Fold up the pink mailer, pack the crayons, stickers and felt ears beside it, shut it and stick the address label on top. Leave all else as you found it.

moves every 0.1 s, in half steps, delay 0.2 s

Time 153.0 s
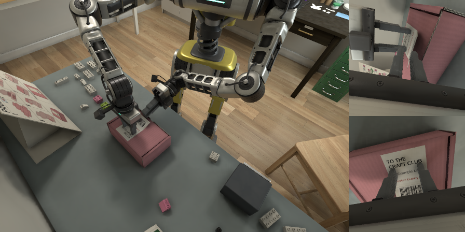C552 R464658353500600500428500569040e430578412 L478651368434528430519596520014e568610365

R511482513 L552464441
R521474522e492482506 L543462437498500500515
R531484531e492486508 L538462433
R528508530e497498503 L532462430500500500515
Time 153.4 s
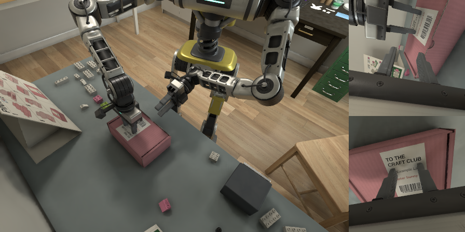C552 R464658354500600500427500569040e430577412 L490645364434528431519596520040e580604357

R513524516 L530462429
R503524503 L524470446
R500512500 L513488474
R503496503
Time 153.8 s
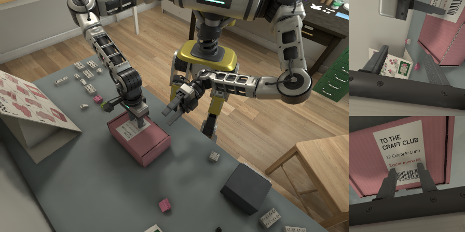C552 R470657359500600500428500569040e429576413 L499635348434527431519596520070e593593351

R508480508 L498500500
R516474517
R528486530
R526508529
